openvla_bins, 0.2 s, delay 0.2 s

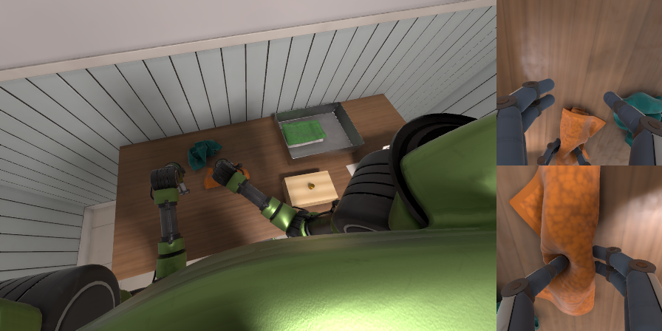R -111 65 903, 0 43 90, 30 86 -41, 31, tips 0 -25 145, 12 23 147, -12 24 146. L -301 81 829, 0 43 90, -32 -85 41, 65, tips 0 41 146, 12 -40 147, -12 -40 147. Base. Camera 875, 0 -43 -90

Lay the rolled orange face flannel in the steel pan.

128 128 127 128 128 128 84 128 126 128 128 129 128 128 130 128 128 128 128 128 128 128 132 128 128 128 128 128 128 128 128 128 128 128 128
